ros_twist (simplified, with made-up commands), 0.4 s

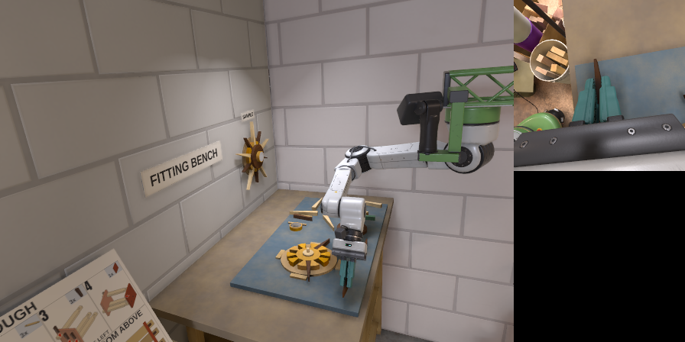R 636 338 67, -2 59 -81, 100 3 0, 9. Base. Camera 442 1172 679, 46 -84 -28, -89 -46 -9

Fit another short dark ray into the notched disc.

twist: {linear: {x: 0.158, y: -0.060, z: 0.083}, angular: {x: 0.00, y: 0.00, z: -0.64}}
gripper: {position: 0.000}
cmd_vel: {linear: {x: 0.000, y: 0.000}, angular: {z: 0.000}}
